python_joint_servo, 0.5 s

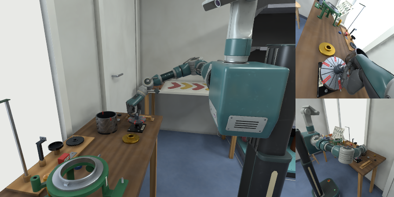R joints 105 83 -124 103 -57 38 126, 479 -309 62, 7 9 -99, 61 79 11, 0, tips 18 40 105, 19 53 107, 7 44 66, -10 41 59, -21 41 54. Torso joints 643. Base. Camera 236 613 469, 16 -94 -29, -99 -17 0
arm.servo_j([1.833, 1.444, -2.156, 1.801, -0.990, 0.667, 2.197])
arm.gripper.move(0.000)
arm.move_thumb(0.018, 0.040, 0.105)
arm.move_index(0.019, 0.053, 0.107)
arm.move_middle(0.007, 0.044, 0.066)
arm.move_ring(-0.010, 0.041, 0.059)
arm.move_little(-0.021, 0.041, 0.054)
torso.move(0.643)
base.move(0.000, 0.000, 0.000)

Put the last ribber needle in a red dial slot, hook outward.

arm.servo_j([1.827, 1.435, -2.156, 1.798, -0.987, 0.658, 2.196])
arm.move_thumb(0.017, 0.041, 0.105)
arm.move_index(0.019, 0.051, 0.106)
arm.move_middle(0.007, 0.045, 0.066)
arm.move_ring(-0.010, 0.042, 0.058)
